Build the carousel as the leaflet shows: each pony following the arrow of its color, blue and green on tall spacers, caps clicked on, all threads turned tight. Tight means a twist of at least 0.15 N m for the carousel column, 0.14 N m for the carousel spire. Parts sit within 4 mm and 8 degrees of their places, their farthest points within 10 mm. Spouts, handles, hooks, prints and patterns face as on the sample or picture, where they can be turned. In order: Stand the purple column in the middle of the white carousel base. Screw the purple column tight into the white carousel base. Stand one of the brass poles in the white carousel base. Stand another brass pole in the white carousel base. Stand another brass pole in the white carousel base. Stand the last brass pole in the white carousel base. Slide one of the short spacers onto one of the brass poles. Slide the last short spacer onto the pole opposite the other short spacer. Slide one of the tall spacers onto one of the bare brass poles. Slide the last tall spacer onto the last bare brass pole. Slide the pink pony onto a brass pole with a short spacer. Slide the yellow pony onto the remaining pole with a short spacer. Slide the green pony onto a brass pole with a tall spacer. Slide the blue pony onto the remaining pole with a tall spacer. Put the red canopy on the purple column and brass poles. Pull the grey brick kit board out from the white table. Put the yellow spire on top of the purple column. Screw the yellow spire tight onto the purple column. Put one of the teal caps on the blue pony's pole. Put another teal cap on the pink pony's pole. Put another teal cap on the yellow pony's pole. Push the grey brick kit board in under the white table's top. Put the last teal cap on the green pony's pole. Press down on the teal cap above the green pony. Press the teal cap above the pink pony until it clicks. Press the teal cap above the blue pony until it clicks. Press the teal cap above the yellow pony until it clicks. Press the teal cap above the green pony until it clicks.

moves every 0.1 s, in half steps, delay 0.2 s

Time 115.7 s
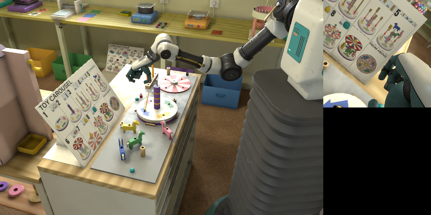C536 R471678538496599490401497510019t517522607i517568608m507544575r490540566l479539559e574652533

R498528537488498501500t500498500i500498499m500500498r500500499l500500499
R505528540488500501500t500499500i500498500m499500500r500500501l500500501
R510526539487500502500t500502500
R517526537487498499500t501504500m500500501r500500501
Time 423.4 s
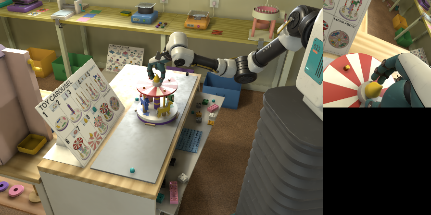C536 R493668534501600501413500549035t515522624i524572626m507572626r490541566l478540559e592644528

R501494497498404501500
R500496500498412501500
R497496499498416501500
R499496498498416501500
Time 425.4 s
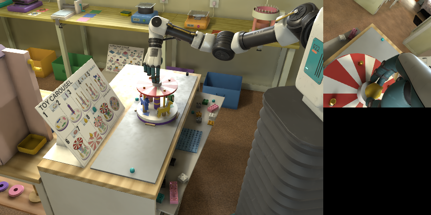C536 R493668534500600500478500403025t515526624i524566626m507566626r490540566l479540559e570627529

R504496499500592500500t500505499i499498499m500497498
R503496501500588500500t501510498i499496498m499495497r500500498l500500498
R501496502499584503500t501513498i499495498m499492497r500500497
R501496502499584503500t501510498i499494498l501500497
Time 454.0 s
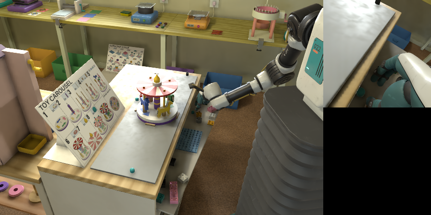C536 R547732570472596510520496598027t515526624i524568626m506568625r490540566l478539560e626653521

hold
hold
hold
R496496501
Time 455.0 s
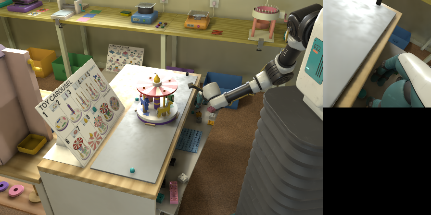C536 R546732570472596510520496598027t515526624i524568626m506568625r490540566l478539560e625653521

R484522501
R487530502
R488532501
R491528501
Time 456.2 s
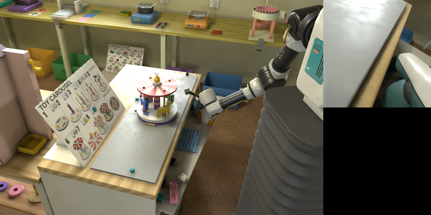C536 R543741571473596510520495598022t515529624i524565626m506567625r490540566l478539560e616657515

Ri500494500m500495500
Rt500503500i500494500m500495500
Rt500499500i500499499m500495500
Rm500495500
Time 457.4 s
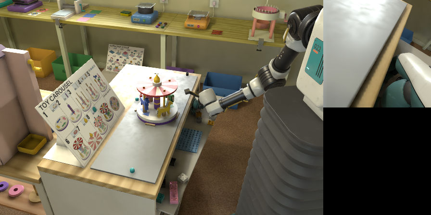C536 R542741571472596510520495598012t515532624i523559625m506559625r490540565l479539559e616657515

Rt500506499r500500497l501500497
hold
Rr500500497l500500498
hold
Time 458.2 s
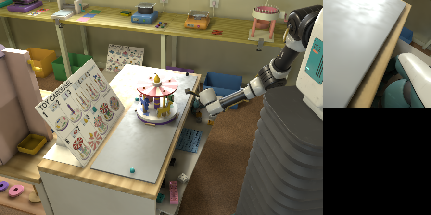C536 R544739571472596510520496598011t515532624i524559625m506558625r490540559l479539554e619656517

R528450488t500504499l500501500
R539458486t500505499
R539470486t500507498i500497499m500496498
R533480488t500508498i500496499
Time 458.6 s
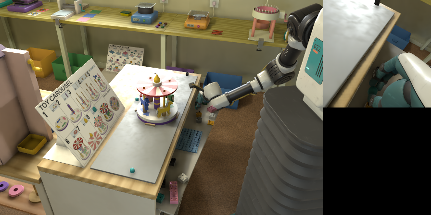C536 R550730569472596510520496598011t514532624i523559625m507558625r490542558l478541553e629651523

R519490492t500506498i500497499
Rt500505499m499496499
Rr500500501
hold
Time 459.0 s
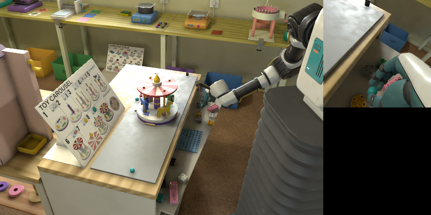C536 R555727567472596510520496598011t514532624i524558625m507558625r490542558l478541553e634648526

R498494497t501506499i500499500l501500501
R494480484500496500500
R490462471500490500500
R483438453500486500500
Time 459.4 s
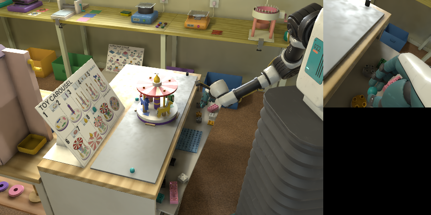C536 R554726566472596509519496598011t515532625i524558626m506557626r490542559l479541554e635647526

R480422438500482500500i499497499
R477412429500480500500
R475412427500480500500t500506498m500496498
R474410429498480501500t500507498i499497499l500500499
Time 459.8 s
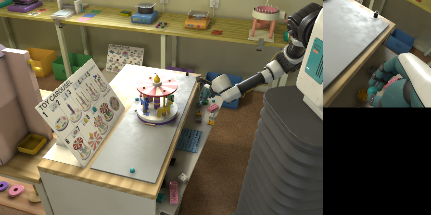C536 R550711555471596506507496600011t515532625i524558626m506557626r490542559l479541554e639641531

R474410429498478501500t500508498r499500499
R473408427500478500500
R474410426500478500500r500501498l500500499
R473410427500480500500r500501499
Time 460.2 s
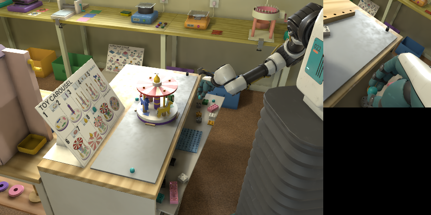C536 R545693540470595501492496600011t514532624i523558625m506557626r490542559l479541553e639637535

R473410427500480500500
R470412426498478501500
R464414428498476501500
R443422440498472501500t500506498
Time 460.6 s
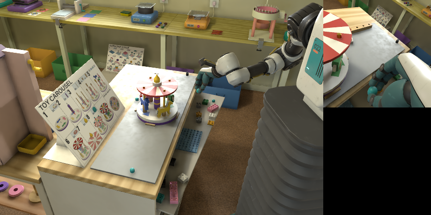C536 R540674525470595496477497597011t514532624i523558625m506558626r490542558l478541552e634643531

R419434455500466500500t500505498
R400458480501464502500t500505499i500498499r500499501l500500501
R387480501499464503500m500497498
R387498518498466501500i500498499
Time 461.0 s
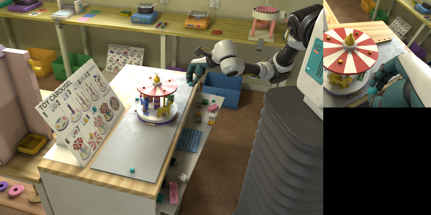C536 R525661516471595489455497589011t514532624i523558625m506557625r490542558l478541552e618651524

R387504525498468501500t501508498m500496498
R387508525499468503500i499497499
R387508525499468503500r500501499l501500499
R388508527499470503500
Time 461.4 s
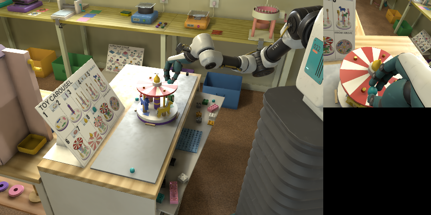C536 R501662521474595481435498576011t514532625i524558625m506558625r490542559l478541553e603647528

R397510526499472503500
R426520519501480502500
R459528511501488502500
R486524504
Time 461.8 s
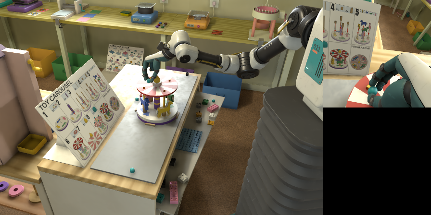C536 R481664526478595476421498562011t514532625i523558625m506558625r490542558l479541552e588647522

R498508501t500506498
Rt500505499i500498500m500496499
Rr500500501l500500501
Rm500497499r500499501
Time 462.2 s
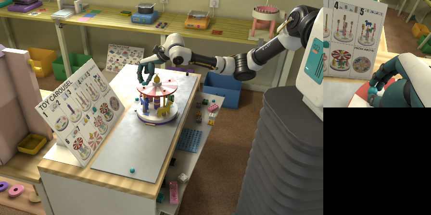C536 R479667526478594475420497560011t514532624i523558625m506558625r490542558l479541552e586647520

hold
hold
R503496498
hold
hold
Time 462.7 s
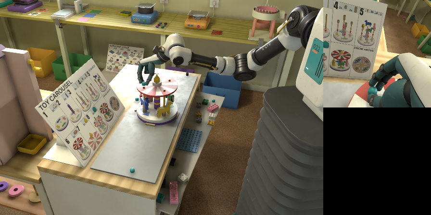C536 R478668526478594476420497560011t514532625i524558626m507558626r490541559l478541553e587647521

R502496499
hold
R502500499
R500506500497500499500
R498510501
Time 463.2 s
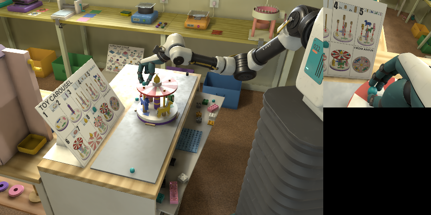C536 R479668526478594476420497560011t514532625i524558626m507558626r490541559l478541553e587647521

R498508501497500499500
R502508499
R502508499
R502508496
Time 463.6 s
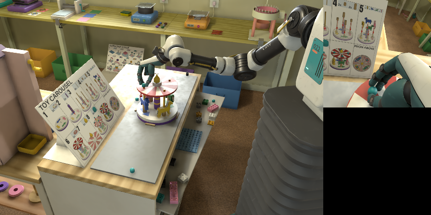C536 R478670527479594474420499560011t514532625i524558626m507558626r490541559l478541553e587647521

hold
R502498499
hold
hold
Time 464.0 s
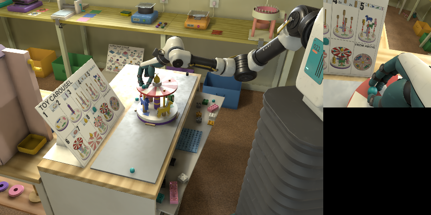C536 R478671527479594474420499560011t514532625i524558626m507558626r490541559l478541553e587648520

hold
Rt501503499i500499499m500498499
Rt500501500i500499500m500499500
Rt500498500i500502500m500502500
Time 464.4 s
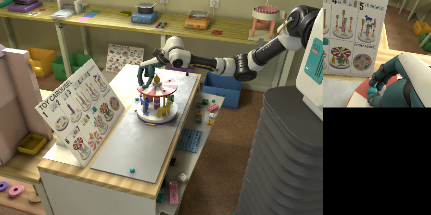C536 R478671527479594474420499560011t514531625i524558625m507558626r490541559l478541553e587648520

Rt500496500i500504500m500504500
Rt500494500i500508500m500509500r500500501l500499501
Rt500496500m500507500r500500503l500500502
Rt501500500i500504500r500500504l500500503
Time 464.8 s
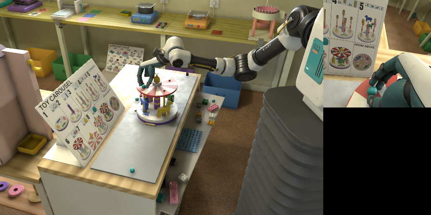C536 R478671527479594474420499560019t514528625i524562625m507562626r490541559l478541553e587648520

Rm500501500l500500503
R502490496
R501474497r500500502l500500502
R501462497
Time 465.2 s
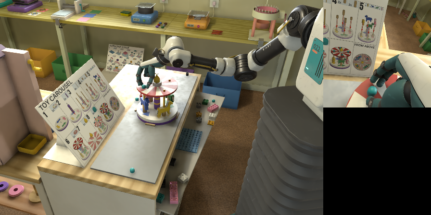C536 R478671527479594474420499560024t515527625i524566625m507566626r490541563l478540557e587648520

R502460499r500500502
R502468499r500499501l501499501
Rr500499501
Rr500499501
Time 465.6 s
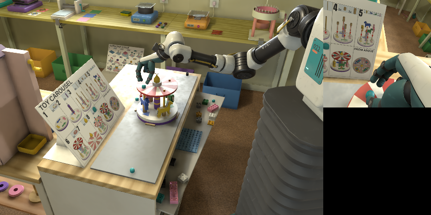C536 R478664527479594474420499560023t515528625i524566625m507566626r490541565l478540558e586645523

Rl500500501
Rl500500501
R499500488502496499500t500498500i500502500m500502500
R492506474503490501500
R484512455506482501500
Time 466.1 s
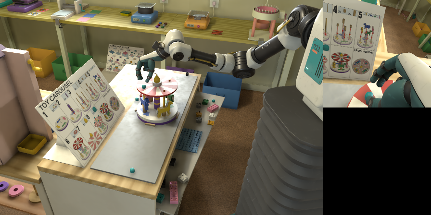C536 R478664526479594474420499559024t515527625i524566625m507567626r490540566l479539560e585646522

R478520438508474502500
R474526426508468502500
R473528420510464501500
R471528418511464502500
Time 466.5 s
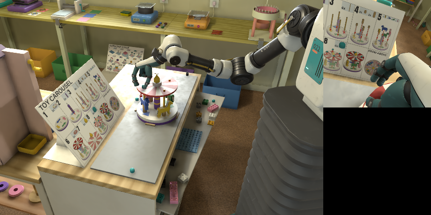C536 R474669515483595475410496544027t515526625i524568625m507568626r490540566l479539560e581650511

R471528418509464503500
R473530417509464503500
R474528419511464502500
R479528415510464501500
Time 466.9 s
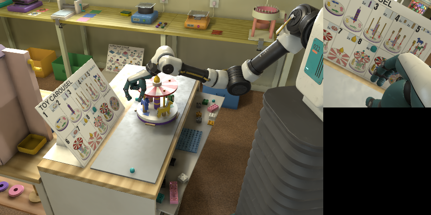C536 R468676498488597478402492519027t515526625i524568625m507568626r490540566l479539560e575652497

R485528414508464502500
R492528416509464503500
R500528418511464502500
R506528416511464502500
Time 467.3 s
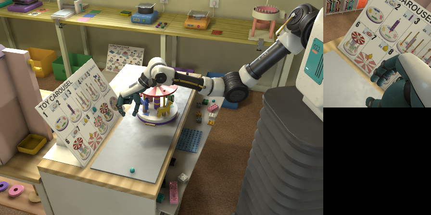C536 R464683481493598482401491492027t515526625i524568625m507568626r490540566l479539560e570652485

R511530413508464502500
R516530412508464502500
R519530413511464502500
R517528414511464502500
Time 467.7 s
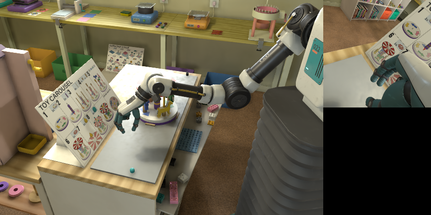C536 R466690463496599488406492466027t515526625i524568625m507568626r490540566l479539560e569652474

R518528416508464502500
R516530417508464502500
R518536423508466502500
R515540439508474502500
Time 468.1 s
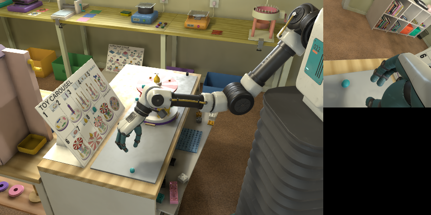C536 R469697446497600494419494442027t515526625i524568625m507568626r490540566l479539560e568650464

R508540466506486501500
R504532485
R503516498
hold
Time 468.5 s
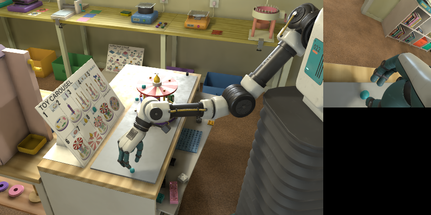C536 R470705437497600498427496432027t515526625i524568625m507568626r490540566l479539560e566649460

hold
hold
hold
R499512498
R497526499
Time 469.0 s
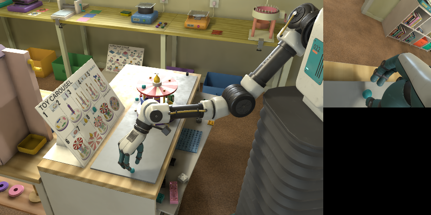C536 R471706438497600498427496432027t515526625i524568625m507568626r490540566l479539560e567649460

R498532501
R500526500
R502516499
hold
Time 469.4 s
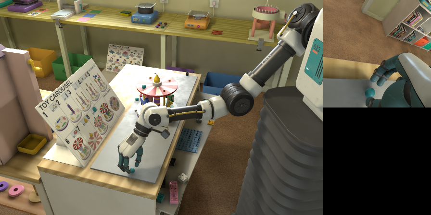C536 R470712438497600498427496432027t515526625i524568625m507568626r490540566l479539560e565647460

hold
Rt500507500i500495500m500494500
hold
Ri500495500m500494500
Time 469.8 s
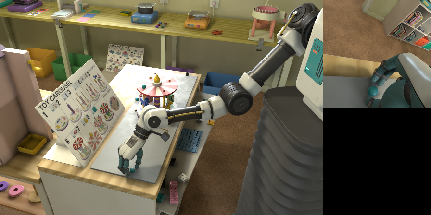C536 R470713438497600498427496432027t515525625i524568625m507568626r490540566l479539560e564647460

Rt500507500i500494500m500494500
Rt500507500i500495500m500494500
Rt500507499i500494500m500494499
Rt500502499i500494500m500499499
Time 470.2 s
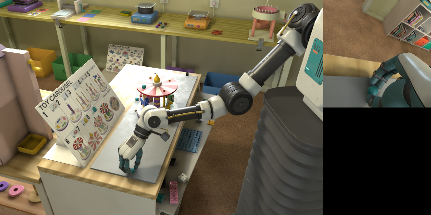C536 R470713438497600498427496432014t515531625i524561626m507560626r490540566l479539560e564647460

Rt500508497i499498499m499496498l500500499
Rt500512496i499497498m499495497r500500497l500500497
Ri499498498m499495498l501500497
Rt501511497r500500497
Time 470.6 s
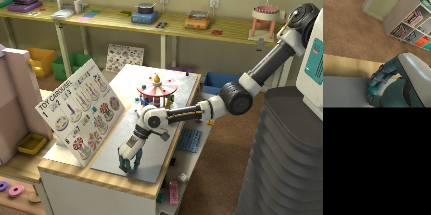C536 R470713438497600498427496432011t515532625i524558626m506559626r490540566l478539559e564647460

Ri499496499r500500497l501501498
hold
Rr500500497l500500498
Rr500500497l500500498
R503496498
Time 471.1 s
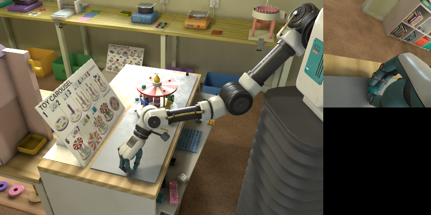C536 R470713438497600498427496432011t515533625i524559626m506559626r490540561l479540555e564647460

R504478499
R503456505r499501499l500501498
R502442532500506500500
R505440562499514498500
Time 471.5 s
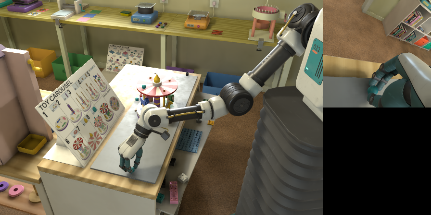C536 R470709438497600498427496432010t515533625i524559626m506559626r490540559l479540553e566648460

R507438582499518498500r500502499
R507438589499520498500
R505440590499520498500
R505440590501520497500
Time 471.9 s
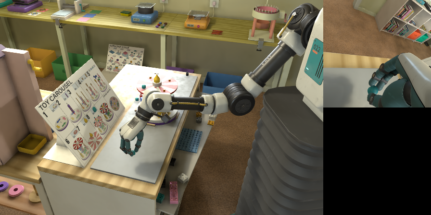C536 R471697454497600497419496441010t515533625i524559626m506559626r490542557l478541552e569652469

R507442589501520497500
R506442588501520497500
R507440589501520497500
R506438592499520498500
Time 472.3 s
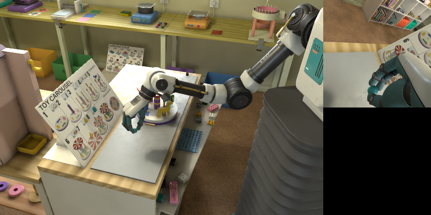C536 R472685473498600498411497454010t515533625i524559626m506559626r490542557l478541552e571653482

R508440591499520498500
R508442591501522497500
R508446591502522499500
R509450593500520500500
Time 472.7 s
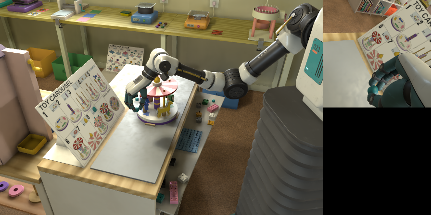C536 R473673493499600497405499468010t515533625i524559626m506559626r490542557l478541552e571650497

R514458596500522500500t500510498i499495498
R519464600503524501500
R523474603503524501500
R526484600501524502500
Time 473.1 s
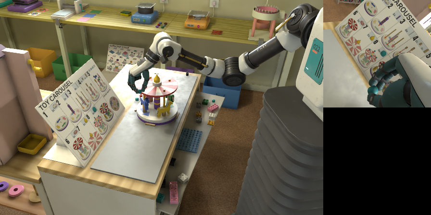C536 R476665513499600498401499484010t515533625i524558625m506559626r490542557l478541552e574645513

R529492601502524503500
R531498600504524502500
R530500595504522502500
R526504586504520502500
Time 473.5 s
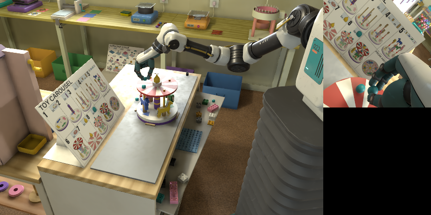C536 R481663535497600500400497501010t515533625i524558625m506559626r490542557l478541552e584638530

R518514560504514502500
R511522531501508502500
R506516508
R503504501
